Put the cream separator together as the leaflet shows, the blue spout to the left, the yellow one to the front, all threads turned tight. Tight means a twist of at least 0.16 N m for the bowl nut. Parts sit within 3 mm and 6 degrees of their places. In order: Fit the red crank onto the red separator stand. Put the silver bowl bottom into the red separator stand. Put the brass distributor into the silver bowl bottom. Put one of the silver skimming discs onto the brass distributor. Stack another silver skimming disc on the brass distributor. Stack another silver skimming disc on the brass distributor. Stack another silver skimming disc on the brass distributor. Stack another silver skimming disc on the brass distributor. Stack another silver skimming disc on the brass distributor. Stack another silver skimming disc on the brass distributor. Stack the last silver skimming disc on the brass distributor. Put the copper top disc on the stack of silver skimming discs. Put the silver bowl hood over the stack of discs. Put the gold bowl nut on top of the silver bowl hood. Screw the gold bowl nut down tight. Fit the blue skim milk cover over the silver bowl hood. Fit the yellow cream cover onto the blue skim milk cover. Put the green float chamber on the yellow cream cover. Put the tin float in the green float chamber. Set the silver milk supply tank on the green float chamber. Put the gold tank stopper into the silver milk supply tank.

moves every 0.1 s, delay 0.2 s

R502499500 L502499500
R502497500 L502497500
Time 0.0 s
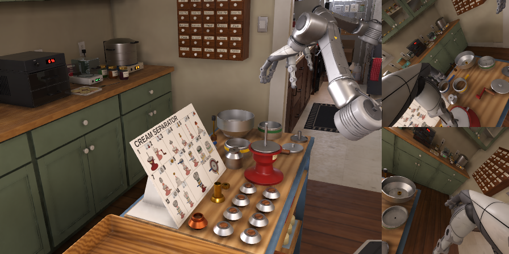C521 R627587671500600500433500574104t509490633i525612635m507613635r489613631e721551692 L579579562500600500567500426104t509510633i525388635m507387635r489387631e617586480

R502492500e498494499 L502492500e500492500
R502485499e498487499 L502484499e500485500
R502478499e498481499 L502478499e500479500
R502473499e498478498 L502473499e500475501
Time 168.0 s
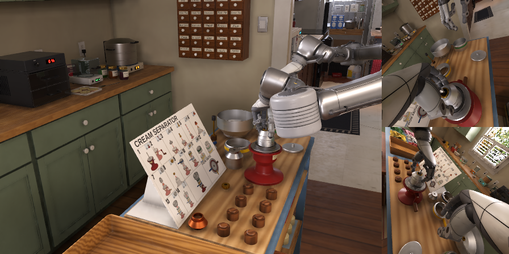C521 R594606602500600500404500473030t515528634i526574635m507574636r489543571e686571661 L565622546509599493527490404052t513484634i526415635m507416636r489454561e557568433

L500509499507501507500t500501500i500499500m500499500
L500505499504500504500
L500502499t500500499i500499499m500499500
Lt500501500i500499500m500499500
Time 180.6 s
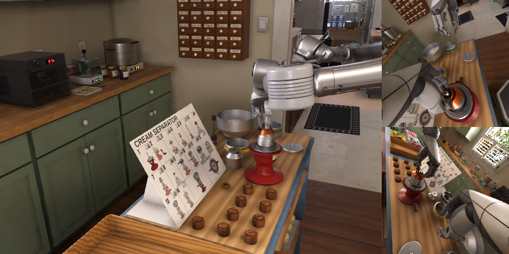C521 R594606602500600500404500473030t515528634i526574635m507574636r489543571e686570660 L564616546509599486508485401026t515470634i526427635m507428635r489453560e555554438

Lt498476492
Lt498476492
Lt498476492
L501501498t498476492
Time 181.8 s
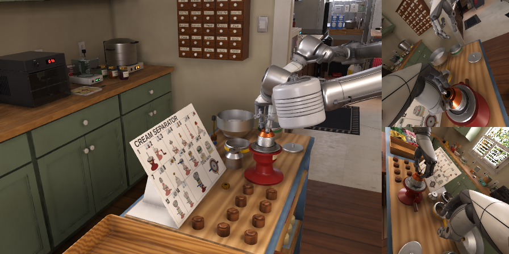C521 R594605602500600500404500473030t515528634i526574635m507574636r489543571e686570660 L564617546498600499510499401026t515470634i526427635m507428635r489453560e558561430

R498502497500499500500t500498500i500501500m500502500 L500502498t498481494i498511497m500508497
R490507492500492500500t499495500i500505500m500505500 Lt499494498i499504499m500503499
R480514487500484500500t499492500i500508500m500508500 L500502499501500501500t500501500i500499500m500499500
R469520482500477500500t498490500i500510500m500510500
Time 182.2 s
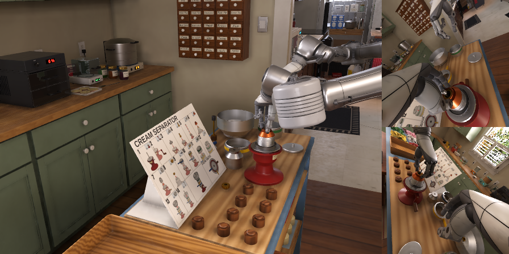C521 R593607601500600500405500469033t514526634i526575635m507576636r489543571e684571660 L564617546498600499510499401027t515471634i526427635m507428635r489453560e558561430

R463524478500472500500t498489500i500511500m500511500 L499502498500500500500i500499500m500499500
R461525477500470501500t498489500i500511500m500511500 Lt500500499i500499500m500498500
R461525477500469501500t498489499i500511500m500511499 L500499498t500502500i500497500m500497500
R461525477500469501500t498489499i500511500m500511500 L500485497t499507500i500492500m500492500r500501503
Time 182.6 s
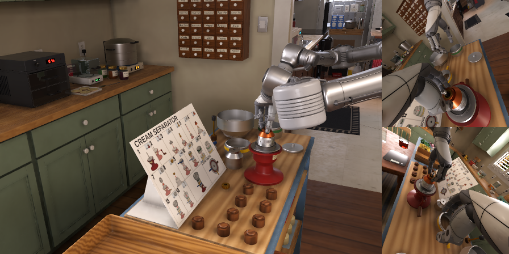C521 R580615594501600500420501440056t513515635i526587635m507587636r489543571e673574657 L564618546497600500510500400030t515473634i526425635m507427635r489453560e558562430

R461525477500469501500t499491499i500509500m500509500 L498472493t499508500i500492500r500503506
R461526478500470500500 L492469479500497500500t499506500i500496500r500503507
R461526477500470500500 L486475464500494499500r500502507
R460525476500469501500 L480486453501492499500r500501505
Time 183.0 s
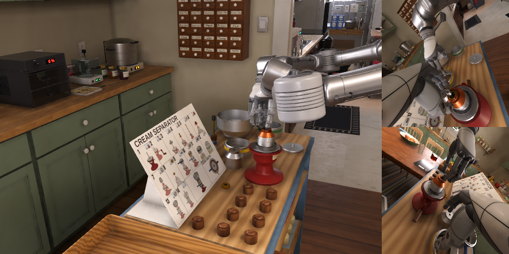C521 R564625585500600500454500411081t511503634i526600635m507600636r489543571e652576647 L563610544497600500510500401044t514479633i526418635m507419635r489455564e558558429

R461524476501469501500 L478495448501491499500
R462524478501470501500 L477501447500491499500r500500502
R464523480501473501500 L477502447500491499500e521482467
R471519484501478501500 L477502448500491499500
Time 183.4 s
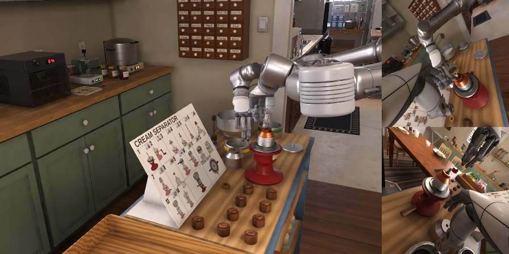C521 R548636575501600500497500400083t511501633i526601635m507601635r489543571e629579628 L556605525498600500522501402046t513481633i526418635m507419635r489457570e565549412

R480514488501484501500 L478501448500491499500
R491507494502492501500 L479501449500491500500
R498502499502497501500 L480501452500492500500
L484501462499494499500
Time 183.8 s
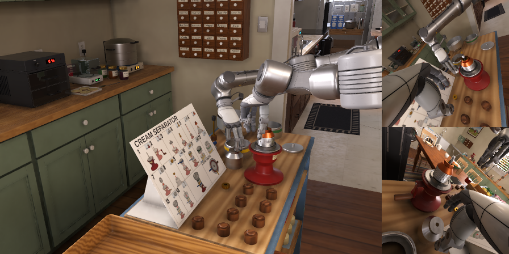C521 R537643569501600498526498403083t511501633i526601635m507601635r489543571e611575600 L547605504499600500535501406046t513481633i526418635m507419635r489457571e578540395

L488501473499495499500
L493502485
hold
hold
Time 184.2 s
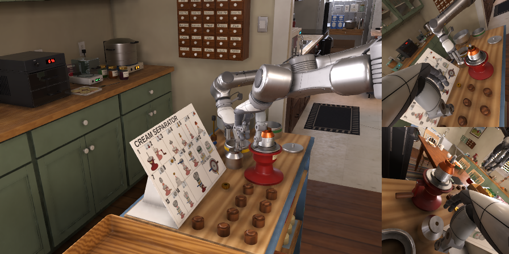C521 R537643570500600500527500404083t511501633i526601635m507601635r489543571e610575597 L541605490500600500543500410046t513481633i526418635m507419635r489457571e587534387

L501500498
hold
hold
R501500499 L500502497
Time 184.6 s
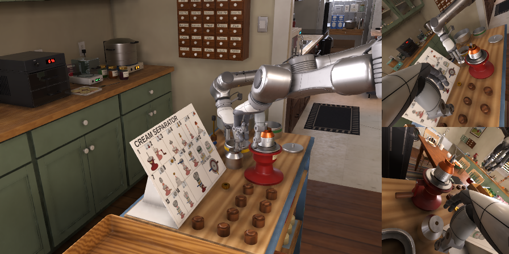C521 R537643569500600500527500404083t511501633i526601635m507601635r489543571e610575597 L541605489500600500543500410046t513481633i526418635m507419635r489457571e588533387

R501500500
hold
hold
hold
R505509499e506512511 Le495508504
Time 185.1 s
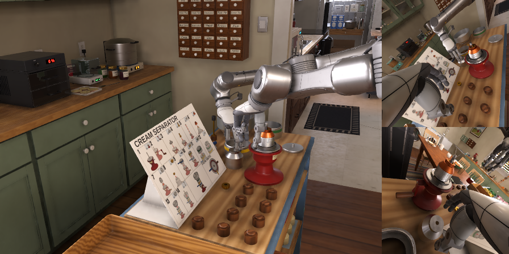C521 R537643570500600500527500404083t511501633i526601635m507601635r489543571e610575597 L540606489500600500543500410046t513481633i526418635m507419635r489457571e588533387

R507519500500501500500
R506527501
R503526500
R502523498
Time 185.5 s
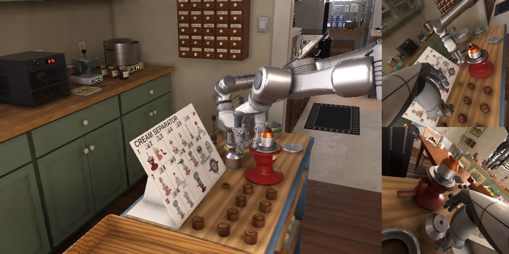C521 R538648570500600500526500403083t511501633i526601635m507601635r489543571e611579599 L541606489500600500543500410046t513481633i526418635m507419635r489457571e588535387

R501515498
R501510499
R501508499
hold
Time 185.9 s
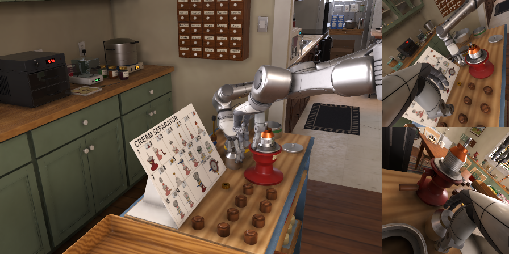C521 R539656570500600500526500403083t511501633i526601635m507601635r489543571e611582594 L540606489500600500543500410046t513481633i526418635m507419635r489457571e588534387

hold
R501500498
hold
Rt501504501i500498500m500498500
Rt501507501i500495500m500495500
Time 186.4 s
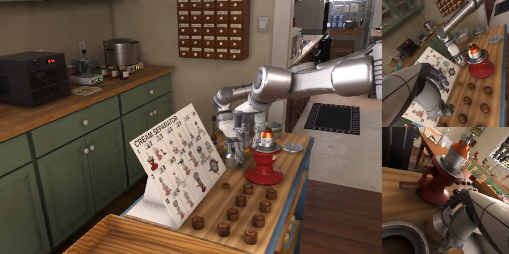C521 R539658570500600500526500403083t511501633i526601635m507601635r489543571e610582592 L540606489500600500543500410046t513481633i526418635m507419635r489457571e588534387

R500501498501499500500i500491500m500492500
Ri500490500m500490500
R501500498t500502500i500495500m500495500
Rt500502500i500499500m500496500
Rt500513499i499493500m500494499r500500499
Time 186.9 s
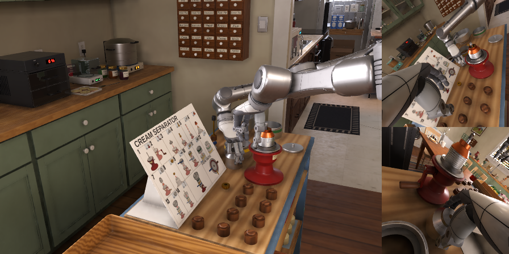C521 R538658570500600500527500404069t512508634i526593635m507593635r489543571e609582590 L540606489500600500543500410046t513481633i526418635m507419635r489457571e588534387

Rt502529496i498485499m500486497r500500497
Rt503541492i498478498m500480495
Rt503539492i498478497m500480495r500500497
Rt503540491i498476497m500478495r500500497
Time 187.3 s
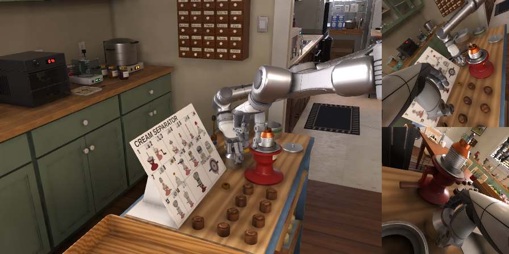C521 R538658570500600501527500404065t512510634i526591635m507591635r489543570e610582591 L540606489500600500543500410046t513481633i526418635m507419635r489457571e588534387

Rt502536493i498478497m500480496r500500497
R501498499t502532495i498481498m500483497r500500497
R502486499t501525497i499485499m500486498r500501497
R502472497t500519498i499488499m499489498r500501497
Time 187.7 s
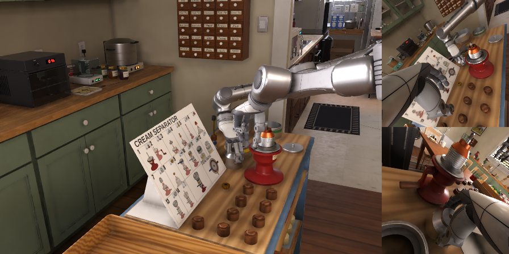C521 R538658570500600501527501404064t512511634i526591635m507590635r489543566e610582591 L540606489500600500543500410046t513481633i526418635m507419635r489457571e588534387

R505458495t500514499i499491500m500492499r500501497e512489538
R509449492t500511499i499493500m500493499e511484539
R513445488499500500500t500516498i499491499m500491498r500501498e512483537
R514445485t501527496i498486498m499487497r500502499e511483531
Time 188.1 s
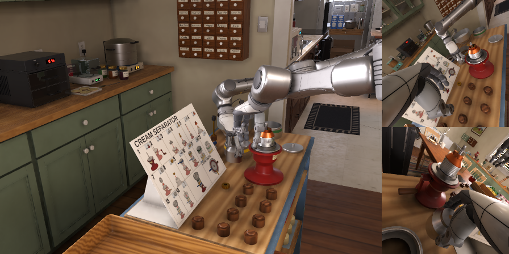C521 R539648570500600501527501404065t512509634i526590636m507590636r489544562e612580601 L540606489500600500543500410046t513481633i526418635m507419635r489457571e588534387

R515446484t502536494i498482498m499483496e509482526
R515446484t502534495i498483498m500484497e508480522
R515446483t502531495i499484498m500486497e506478518
R516446483t501528496i499486498m500487497
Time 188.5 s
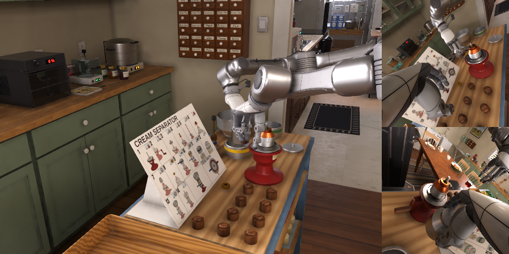C521 R545626565499600501527501404064t512509634i526589635m506589635r489546561e616572613 L540606489500600500543500410046t513481633i526418635m507419635r489457571e589534387

R518449480t501525497i499487499m500489498
R521453477t501521498i498489499m500490498
R528466471t500519499i498491500m500492499r500500499
R532481467t500517499e509496513
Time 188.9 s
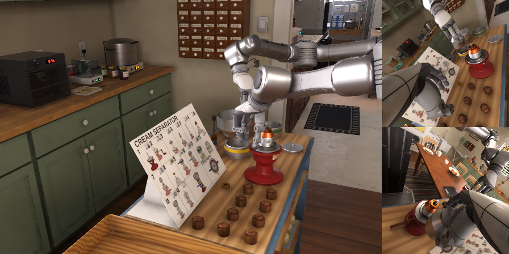C521 R552604559499600501526501404064t512509634i527589635m507589635r489547561e617563619 L540606489500600500543500410046t513481633i526418635m507419635r489457571e588534387

R526500473t501519498i499490499
R515512484t501526497i499487499m500488498
R507513492t501529496i499485498m500486497
Rt501529496
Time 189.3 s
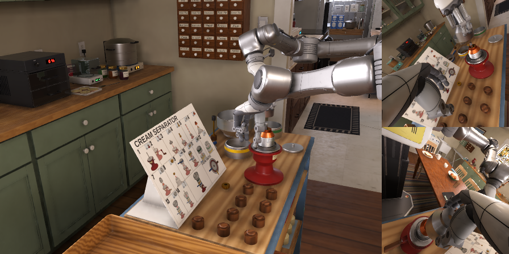C521 R563596548499600501527501404065t512509634i526590636m507589636r489547560e618561622 L541606489500600500543500410046t513481633i526418635m507419635r489457571e588534387

Rt501528496i498486498m499487497
Rt501527497
Rt501525497i498487499m500488498
Rt501524497i499488499m500489498
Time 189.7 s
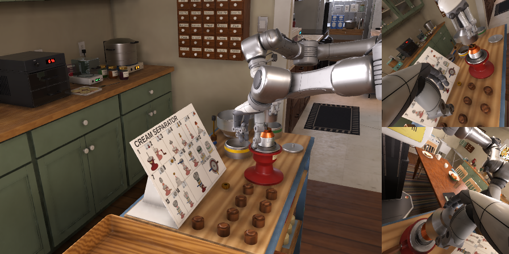C521 R565599546500600500527500404064t512509634i526589635m507589635r489547560e619563622 L540606489500600500543500410046t513481633i526418635m507419635r489457571e588534387

R500500498t501524498
R499500498t501523498
Rt501523498
Rt501525497
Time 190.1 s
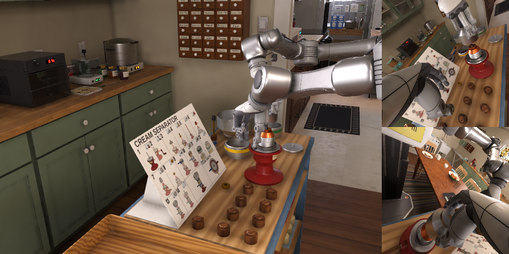C521 R565599546500600500527500404064t512509634i526589635m507589635r489547560e619563622 L540606489500600500543500410046t513481633i526418635m507419635r489457571e588534387

Rt501526497
Rt501526497
R501501498t501525497
R500504498501500499500t501525497
R500508498501500498500t501525497
R500510498t501525497
R501514498t501525497
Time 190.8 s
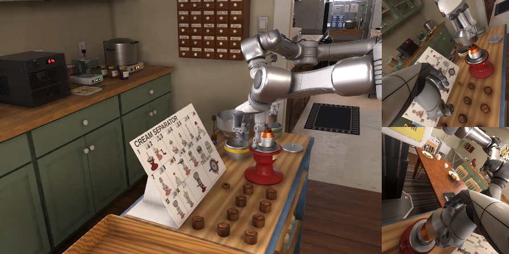C521 R565600546500600500527500404064t512509634i526589635m507589635r489547560e619564621 L540606489500600500543500410046t513481633i526418635m507419635r489457571e588534387

R501521498t501525497
R501528498t501524497
R500532498t501524498
R500530498t501524498
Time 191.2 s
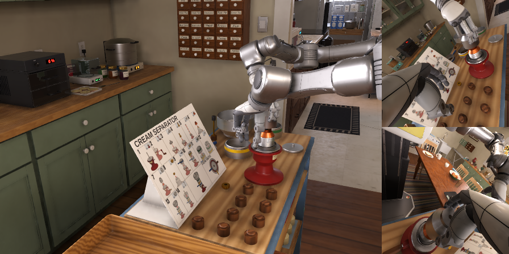C521 R565606546502600501527500404064t512509634i526589635m507589635r489547560e619567621 L540606489500600500543500410046t513481633i526418635m507419635r489457571e588534387

R500525499t501524498
R501516499t501525497e505506505
R501507498501500500500t501526497i499487499m500488498
Rt501527497
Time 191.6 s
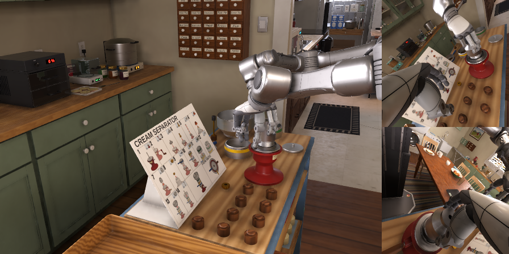C521 R564619546502600501527500404064t512509634i526589635m507589635r489547560e620575620 L540606489500600500543500410046t513481633i526418635m507419635r489457571e588534387

Rt501527497
Rt501527497
R501500499t501526497i498487499
R500502498t501526497
R499504498499500500500t501526497
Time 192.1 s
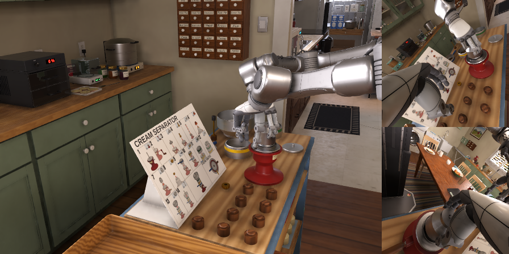C521 R565621546502600501527501404064t512509634i527589635m507589635r489547560e620574620 L540606489500600500543500410046t513481633i526418635m507419635r489457571e588534387

R500505497t501526497
R500505498500500500500t501526497
R501504498t501526497
R501503498t501526497
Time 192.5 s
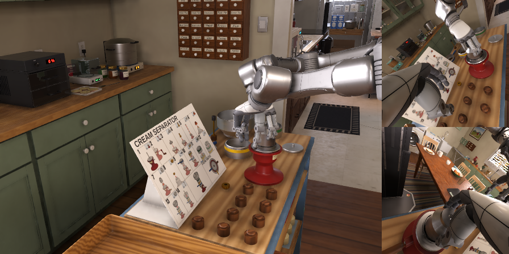C521 R564622546502600500527500404064t512509634i526589636m507589635r489547560e621576619 L540606489500600500543500410046t513481633i526418635m507419635r489457571e588534387

Rt501526497
R500501498t501526497
Rt501526497
Rt501525497i499488499m500489498
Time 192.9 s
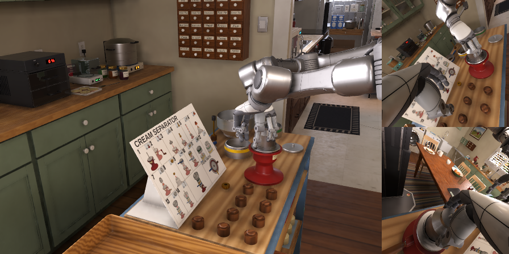C521 R564624546502600501527500404064t512509634i526589636m507589635r489547560e621576619 L541606489500600500543500410046t513481633i526418635m507419635r489457571e588534387

R500501498t500513499i499494499m500494499 L499506502500502500500t500497500i499503500m500503500
Rt500500501i499500500m500499500 L496517509500505500500i499501500m500501500
Rt500499500i500501500m500501500 L492528517500508500500t501488498i499506499m499505499r500500498
Ri500501500 L489536524501510500500t500499500i500502500m500501500r499500500
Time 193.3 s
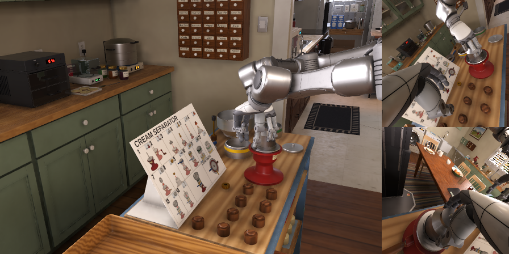C521 R564624546502600501527500404065t512508634i526589636m507589635r489547560e621576619 L540606489500600500542500409045t514480634i526419635m507419635r489457571e588535387

Rt500501500i500501500m500502500 L489540528501511500500t500495500i500503500m500503500r500500499
Rt500501500i500502500 L489542528500512501500t500488498i500506499m500507499r500500498
R501493498t499496500i500505500m500505500r500500501 L489542528500512501500t500502501i500499501m500499501r500500501
R501480498t499492500i500509500m500510500r500498505 L488541529501512501500t499506501i500497501m500497501
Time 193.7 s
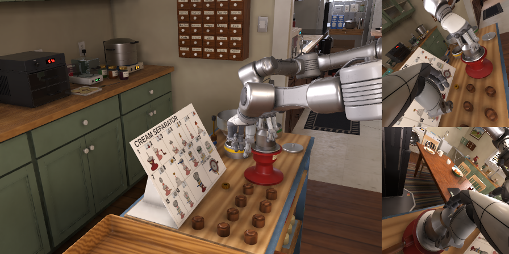C521 R564624546502600501527500404068t511506634i526591635m507590636r489547560e621576619 L536620499501600500530500404036t514475633i525422635m507422635r489457571e577546395

R502466500500502500500i500508500r500497507 L488541529501512501500r500500502e475528543
R504456504500504500500t500497500r500497507 L488542528500512500500e478527544
R508459513500511500500t500502500r500499506 L488540528500512501500e481528545
R514473524500520500500r500500504 L489538527500511501500
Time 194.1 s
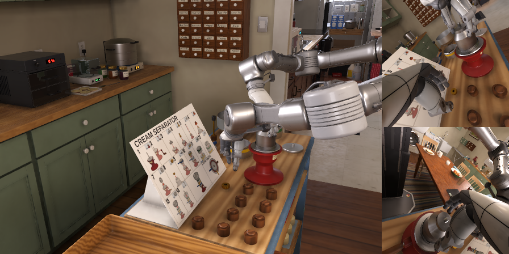C521 R564616546502600501526500403084t510499634i526599636m507599636r489544564e620573620 L531637512500600500512500401038t514476634i525422636m507422635r489457571e567559409

R519488532500526500500r500500503 L491533523500509501500
R520497534500529500500 L493525517501507501500
R520501533500529500500r500500501 L496516509501505501500
R521502533500529500500 L498507502
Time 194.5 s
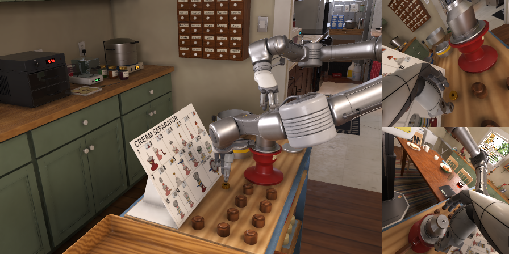C521 R569604555501600501501501400084t510501634i526600635m507601636r489543570e629567633 L526653523501600500496500400040t514477634i525421636m507421635r489457571e561570425

R521502533500528500500 L499502499
R521502533500528500500
R520503533500528500500e554495526
R520503533500528500500e555495523
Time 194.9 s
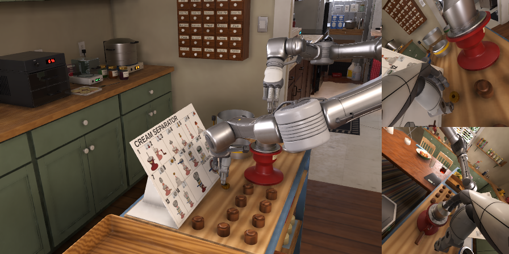C521 R577604570501600500460500409083t510501634i526600635m507601636r489543571e648567648 L524657526500600500491500400040t514477634i525421636m507421635r489457571e560574429

R520503533501529500500e554498519
R520502533501529500500
R519502532501527500500
R518503530501526500500
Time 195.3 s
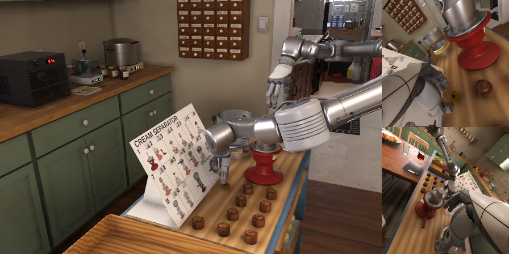C521 R585605585500600500426500433083t510501634i526600635m507601636r489543571e667566657 L524657526500600500492500400040t514477634i525421636m507421635r489457571e560574429

R515502525501522500500
R511502518500517500500
R507502511500510500500
R503501504501504499500
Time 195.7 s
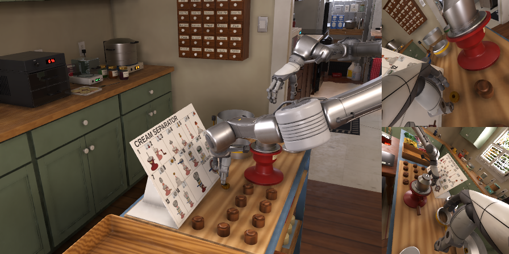C521 R592605599500600500406500465083t510501634i526600635m507601636r489543571e683566661 L525657526500600500492500400040t514477634i525421636m507421635r489457571e560574429

hold
hold
R500501497500500500500
hold
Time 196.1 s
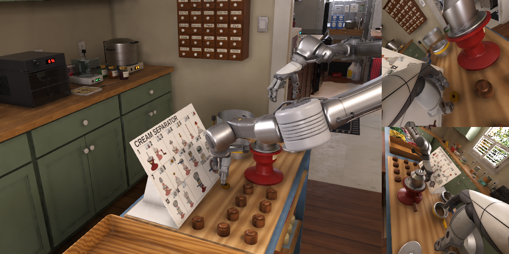C521 R594605602500600500404500474083t510501634i526600635m507601636r489543571e686566662 L524657526500600500492500400040t514477634i525421636m507421635r489457571e560574429

hold
L504507498
L506514497
L505515497499500499500
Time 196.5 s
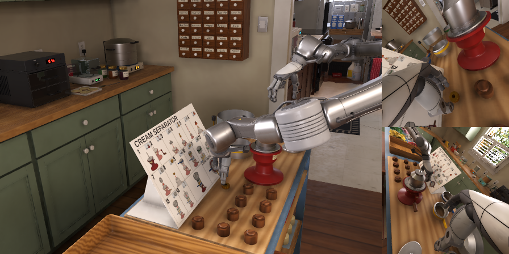C521 R594605602500600500404500474083t510501634i526600635m507601636r489543571e686566661 L524657526500600500492500400040t514477634i525421636m507421635r489457571e560574429

L502512498
L501509499500500500500
L500508499
L500505499
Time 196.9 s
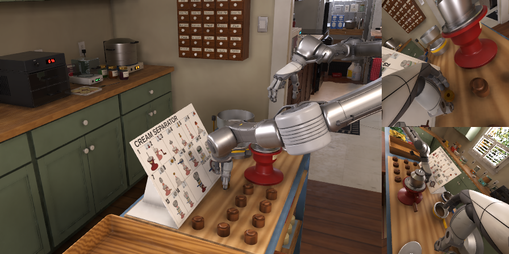C521 R594605602500600500404500474083t510501634i526600635m507601636r489543571e686566661 L526662525501600499492500400040t514477634i525421636m507421635r489457571e561576430

hold
hold
hold
Lt501496500i500505500m500504500
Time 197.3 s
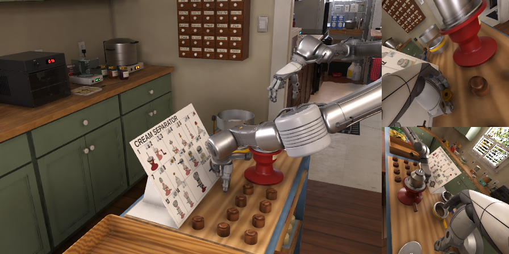C521 R594605602500600500404500474083t510501634i526600635m507601636r489543571e686566661 L526664526500600500492500400040t514477634i525421636m507421635r489457571e561578430

L499501498t501493500i500508500m500507500
Lt502490500i500511500m500510500
L500501498501500500500t501496500i500506500m500505500
Lt501497501i500505500m500505500
Lt500498499i500503499m500502499
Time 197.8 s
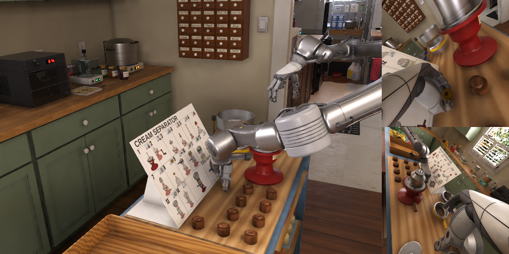C521 R594605602500600500404500474083t510501634i526600635m507601636r489543571e686566661 L526664525500600500492500400024t515470634i525430636m507429636r489457571e561578430

L500500499t501491497i499506498m500504498r500500498
Lt501484495i499508497m499506497r500500497
Lt501483495i499508497m499507497r500500497
Lt501484496i499509498r500500497
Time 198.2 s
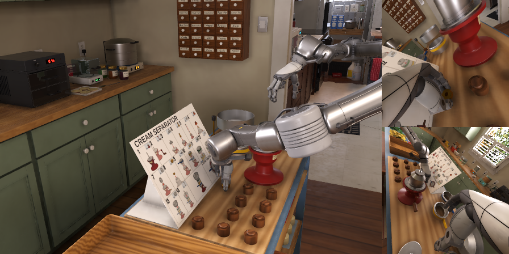C521 R594605602500600500404500474083t510501634i526600635m507601636r489543571e686566661 L526664525500600500492500400022t515469634i525432636m507431635r489457570e561578430

Lt501484496r500500497
L500499499t501484496r500500497
L501489499500499500500t501485496i498509497r500499497
L502477499500496500500t501485496r500499497
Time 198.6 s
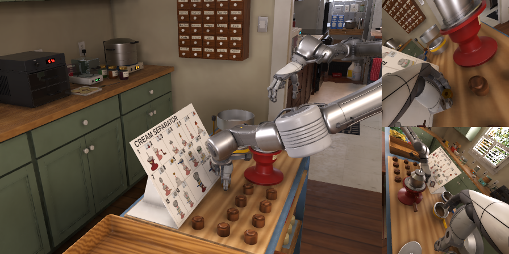C521 R594605602500600500404500474083t510501634i526600635m507601636r489543571e686566661 L526664526500600500492500400020t516468634i526432636m506432635r489456566e561578430

L508467502500488500500t501485496r500499497
R501500498 L515461506500480500500t501484495r500499497
L520458508500475500500t501484495
L521458509500473500500t501484495r500499498
